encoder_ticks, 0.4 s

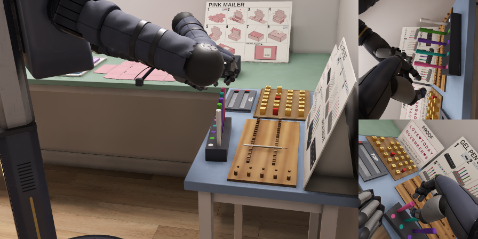R joints 61 51 -72 128 32 -92 85, 492 -185 173, 6 2 -100, 97 -24 6, 20, tips 15 30 125, 24 64 125, 6 65 125, -10 41 65, -22 40 58. L joints 43 29 -78 113 3 -29 4, 473 -92 130, 70 -31 -64, 7 93 -37, 9, tips 15 -30 124, 16 -64 125, 6 -44 74, -10 -41 66, -22 -39 59. Torso joints 735. Base. Camera -205 -1308 615, 40 83 -39, 89 -45 -5
2740,2625,1225,3505,2415,1003,3014,20,15,30,125,24,64,125,6,65,125,-10,41,65,-22,40,58,2542,2381,1155,3338,2077,1714,2090,9,15,-30,124,16,-64,125,6,-44,74,-10,-41,66,-22,-39,59,735,0,0,2048

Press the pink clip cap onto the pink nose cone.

2806,2684,1285,3588,2533,942,3002,41,15,19,125,24,75,125,6,75,125,-10,40,66,-22,40,60,2542,2380,1155,3337,2076,1714,2090,9,16,-30,124,15,-63,125,6,-43,73,-10,-41,66,-21,-40,58,735,0,0,2048
